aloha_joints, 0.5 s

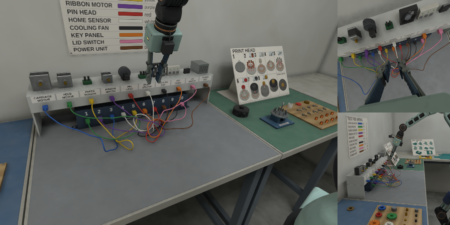R joints 18 29 6 94 -5 35 3, 634 -144 1026, 37 -8 -92, -22 -97 0, 25. Torso joints 371. Base. Camera 86 258 1263, 66 -58 -49, -63 -77 6
[0.319, 0.499, 0.110, 1.645, -0.085, 0.611, 0.053, 0.18, 0.371, 0.000, 0.000, 0.000]

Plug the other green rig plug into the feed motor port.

done
